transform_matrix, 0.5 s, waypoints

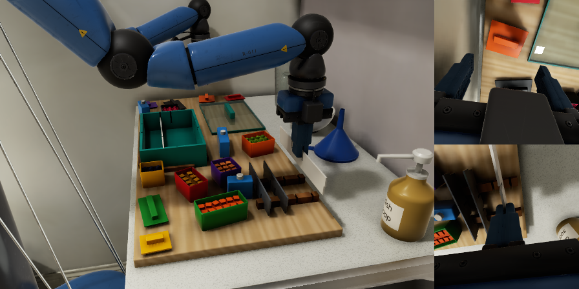R 645 -243 115, 1 0 -100, 100 0 1, 2. L 529 357 107, 0 0 -100, 0 -100 0, 94. Base. Camera 369 -827 445, 16 88 -45, 98 -18 -2
right matrix: -0.002 1.000 0.008 0.645 1.000 0.002 0.002 -0.243 0.002 0.008 -1.000 0.115; gripper: 0.002
left matrix: 1.000 0.000 -0.001 0.529 0.000 -1.000 0.000 0.357 -0.001 0.000 -1.000 0.107; gripper: 0.094
base: 0.000 0.000 0.000

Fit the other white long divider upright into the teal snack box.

right matrix: -0.002 0.999 0.039 0.529 1.000 0.002 0.008 -0.124 0.008 0.039 -0.999 0.138; gripper: 0.000
left matrix: 1.000 0.000 0.000 0.529 0.000 -1.000 0.000 0.357 0.000 0.000 -1.000 0.107
